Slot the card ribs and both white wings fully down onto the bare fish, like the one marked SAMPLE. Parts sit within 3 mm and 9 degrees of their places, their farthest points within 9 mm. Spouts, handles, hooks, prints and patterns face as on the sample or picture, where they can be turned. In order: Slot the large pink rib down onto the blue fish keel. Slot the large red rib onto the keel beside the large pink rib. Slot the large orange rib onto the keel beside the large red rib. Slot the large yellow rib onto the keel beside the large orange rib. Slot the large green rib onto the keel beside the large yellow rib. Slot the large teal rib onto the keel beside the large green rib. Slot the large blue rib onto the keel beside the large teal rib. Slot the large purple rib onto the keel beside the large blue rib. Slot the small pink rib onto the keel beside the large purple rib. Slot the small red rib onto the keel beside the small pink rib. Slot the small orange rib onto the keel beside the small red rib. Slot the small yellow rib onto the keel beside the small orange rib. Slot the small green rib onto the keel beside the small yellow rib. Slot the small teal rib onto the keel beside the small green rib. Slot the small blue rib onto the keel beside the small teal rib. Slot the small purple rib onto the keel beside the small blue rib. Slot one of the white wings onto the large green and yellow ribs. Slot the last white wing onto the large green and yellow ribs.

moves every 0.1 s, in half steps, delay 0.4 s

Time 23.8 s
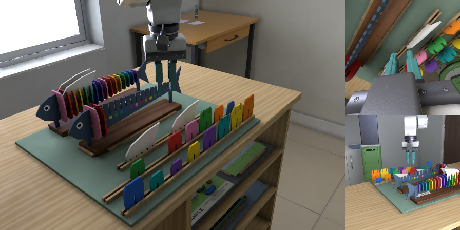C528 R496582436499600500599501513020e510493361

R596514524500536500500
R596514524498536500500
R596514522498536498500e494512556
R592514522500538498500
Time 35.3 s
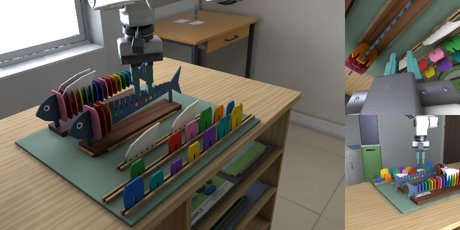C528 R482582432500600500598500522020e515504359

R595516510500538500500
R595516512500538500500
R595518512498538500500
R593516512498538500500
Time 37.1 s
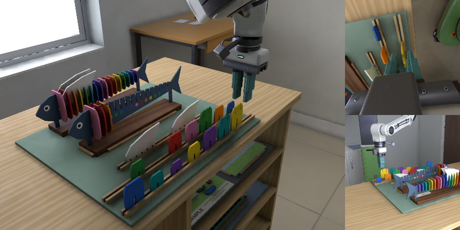C528 R542591439500600500576500435020e516510364

R500518500
R500510500
R500504500
hold
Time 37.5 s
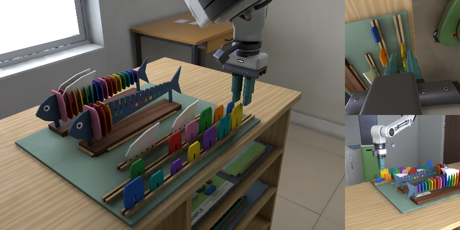C528 R542595439500600500576500435020e517511364

hold
hold
hold
hold
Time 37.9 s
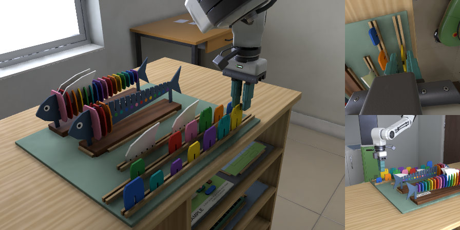C528 R542597439500600500575500434020e517512364

hold
R500484500
R500466500500498500500
R500444500500492500500
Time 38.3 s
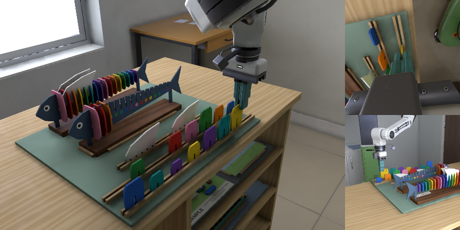C528 R542597439500600500575500434004e517512364

R500426500500484500500e487468493
R492416499500474500500
R480416498500466500500
R462426496500462498500
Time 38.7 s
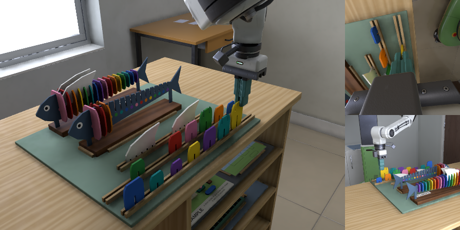C528 R542594439500600500576500435003e517511364

R444438496500462498500
R428462494500462500500
R418484493498462500500
R412496493500464500500
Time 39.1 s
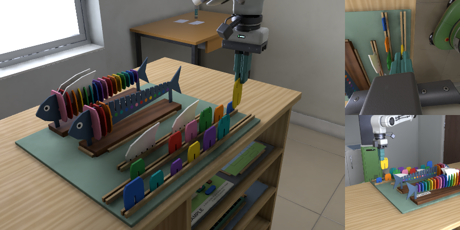C528 R540577439499600500586501450003e514504361

R408500492500464502500
R406500492500462502500
R408500492500462500500e498494500
R408500492500462500500e496492504
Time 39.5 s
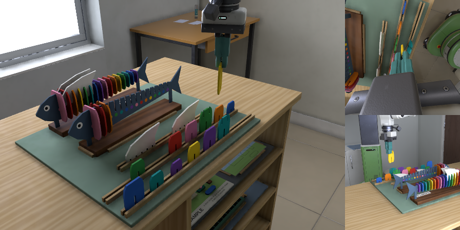C528 R525568438501600500597499476003e515501356

R408500492500464502500
R408500492500464502500
R408500492500462502500
R406498492500462502500
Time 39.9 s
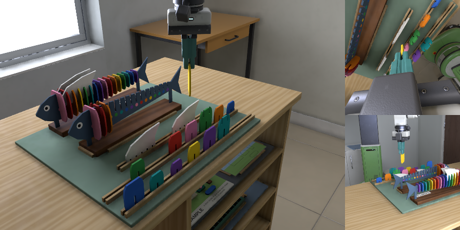C528 R505568436501600500600499504003e515500354

R408498492500462500500e487490527
R411500490500464500500
R414500493500464502500
R424500496500462502500
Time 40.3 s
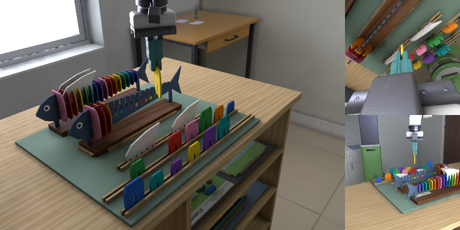C528 R485568434501600500595500532003e514500357

R438500495500464502500
R456500495500470502500
R472498497500476502500
hold
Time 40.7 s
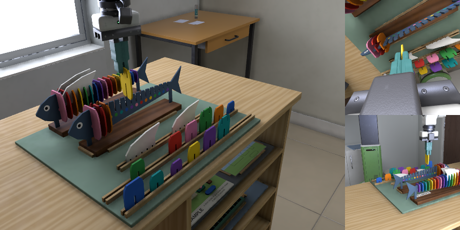C528 R465568432501600500582499557003e511498365

R498500502500496500500
hold
R500500500
hold
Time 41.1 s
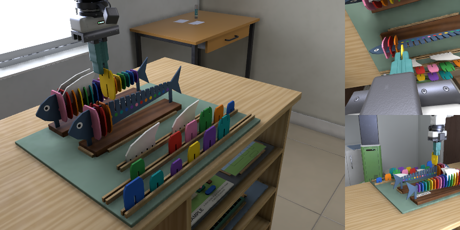C528 R455568431500600500567500575003e509498370

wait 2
R500506500
R500512500
R502518500
R502522498
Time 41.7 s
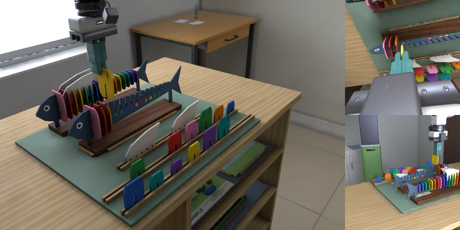C528 R454568431500600500565500576003e509498371

R500526500e504506502
R500528500
R500532500
R500536500
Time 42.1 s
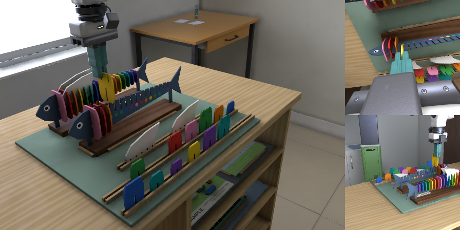C528 R455571431501600500565500576003e510499372

R500536500
R502536500502500502500
R502536500
R502536500
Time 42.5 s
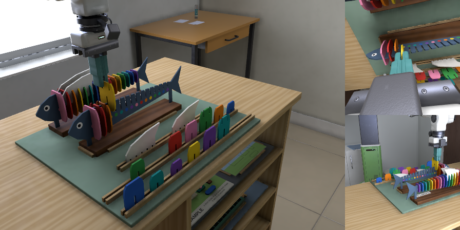C528 R454577431501600500565500576003e510501373

R500532500
R500528500
R500522500
R500516500
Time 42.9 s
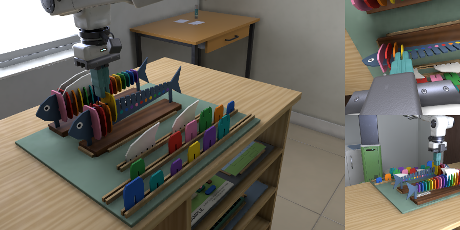C528 R454584431500600500565500576003e511505374

R500510500
hold
hold
hold
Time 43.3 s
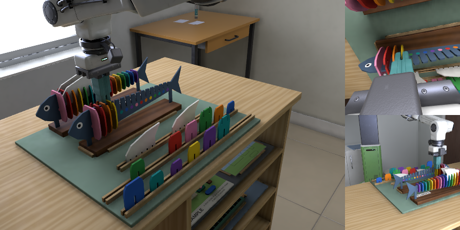C528 R454589431500600500565500576003e512507376

hold
R502504500
R502500500500502500510
R502500500500500500507
R502500500500500500500
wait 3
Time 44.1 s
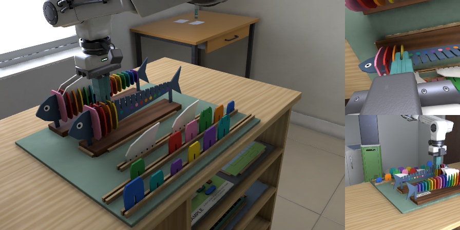C528 R454589431500600500566500575003e512507376

hold
hold
R500486500
R500472500
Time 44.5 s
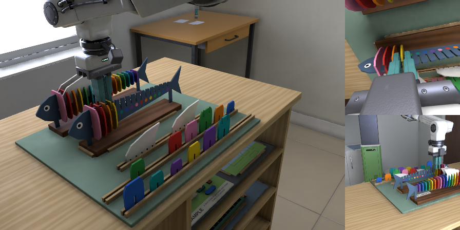C528 R455589431500600500566500575010e512507376

R502468500500506500500e493480487
R508472501500512500510
R518482502500522500500
R528494503500532500500
R540500502500538500500
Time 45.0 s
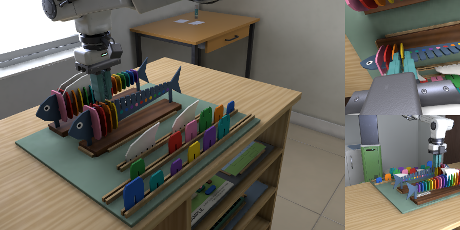C528 R455585431500600500566500575010e512506375

R550500503500538500500
R558500504500538500500
R562500505500538500500e509502469
R568500503500538498500e507498471
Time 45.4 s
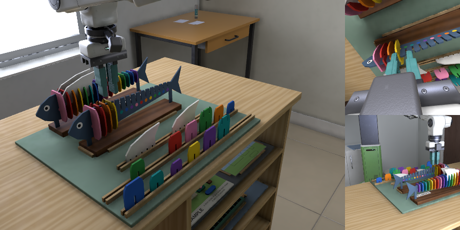C528 R459582432500600500579500561020e512504371

R570500506500538498500e507496473
R572504506500538500500
R572506506500538500500
R572510506500538498500
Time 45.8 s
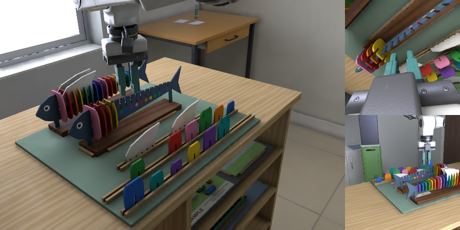C528 R472582433499600500593500536020e514505364

R570512504500536500500
R572514506500536500500
R572516506498538500500
R570518506498538498500
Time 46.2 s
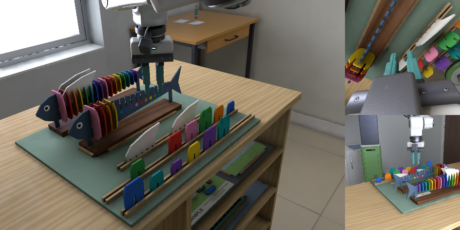C528 R487583434500600500600500508020e516505359

R568518505500538498500e500500500
R562516505500538500500
R556514504500538500500
R548514503500538500500
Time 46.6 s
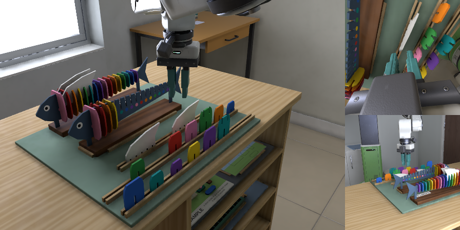C528 R503587435500600500598500479020e517507356

R538512502500536500500
R528506503500532500500
R518504500500524500500
R508502501500512498500
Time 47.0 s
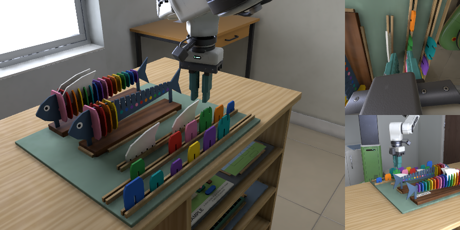C528 R516590436500600500588500452020e517508357

R502500500
R500500500500500500500
hold
hold
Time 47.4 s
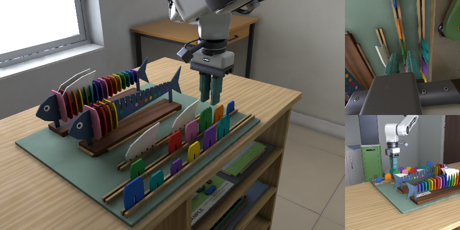C528 R521592436500600500576500435020e517507358

R500508500
R500518500
R500524500
R500524500500500500480
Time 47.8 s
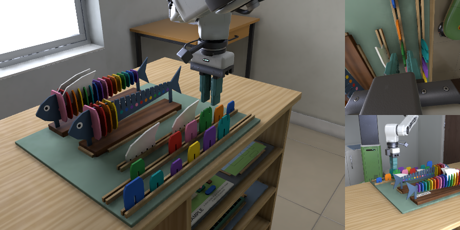C528 R521592436500600500576500435020e517507358

R500518500
R500510500
hold
hold
